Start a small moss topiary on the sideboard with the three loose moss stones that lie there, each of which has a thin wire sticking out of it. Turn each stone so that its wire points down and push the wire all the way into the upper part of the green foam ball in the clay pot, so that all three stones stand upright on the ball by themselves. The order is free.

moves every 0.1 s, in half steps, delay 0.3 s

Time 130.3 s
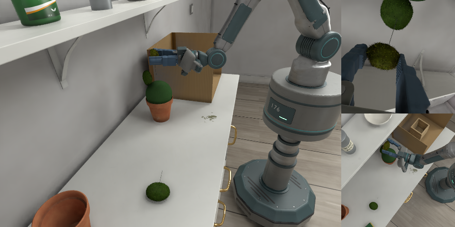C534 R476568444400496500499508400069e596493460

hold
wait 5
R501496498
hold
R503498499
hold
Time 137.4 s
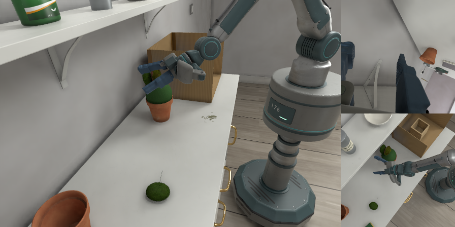C534 R473582402416546472543527414090e597495451

R524562381510472465500
R530560383507472467500
R537558388506472470500
R542560390503472473500
R547564396498472474500
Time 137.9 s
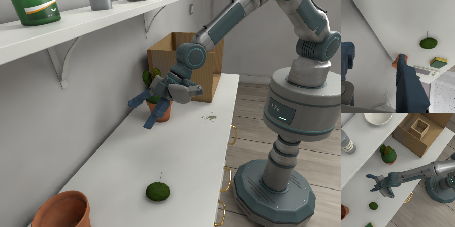C534 R476600372445575462569515430090e587510438

R547568406496472475500
R539566435494474481500
R528560463492478487500
R513534488494488492500
hold
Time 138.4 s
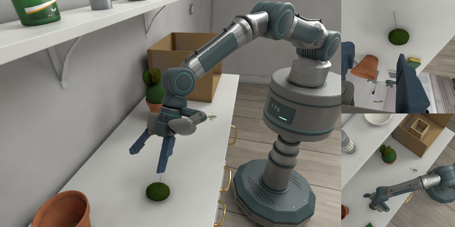C534 R487617343477586455587497450090e579537424

hold
hold
hold
hold
R503498503
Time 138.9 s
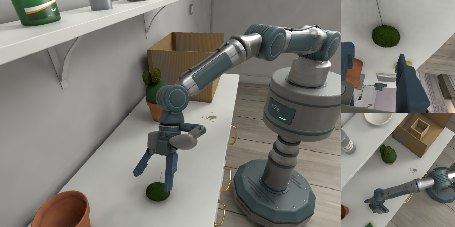C534 R491626338488586451591489460090e576549422

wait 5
R502496505
R502496507
hold
hold
hold
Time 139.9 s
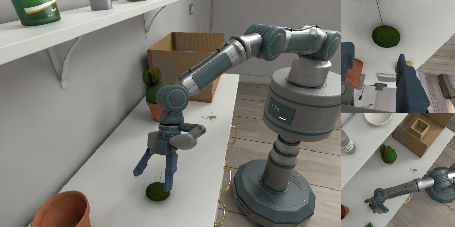C534 R491626338488586451591489459090e576549422

R503526503
R501552504
R501562504
R501550504
R505530504
R505510504
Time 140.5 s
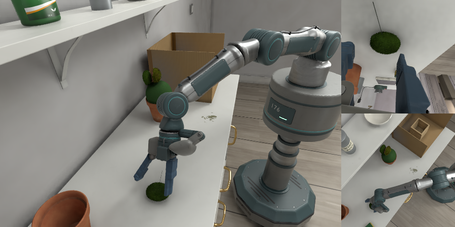C534 R490634338488586451591489459090e575553422

hold
R503498503
hold
R503498503500500500476
hold
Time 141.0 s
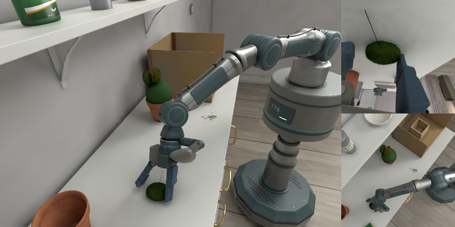C534 R490640339488586450591489459090e575557422

hold
hold
hold
hold
hold
